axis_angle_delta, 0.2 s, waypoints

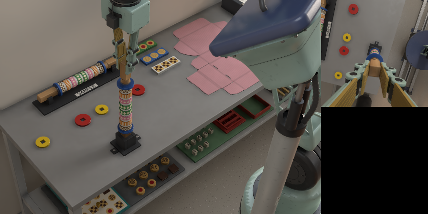R 622 113 381, 0 0 -100, -99 -14 0, 25. Base. Camera -367 886 1463, 51 -48 -71, -65 -76 4

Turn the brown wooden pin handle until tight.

position: 0.0 0.1 -0.1; rotation: 0.01 0.00 -1.00 19.5; gripper: 1.6
base: 0.0 0.0 0.0
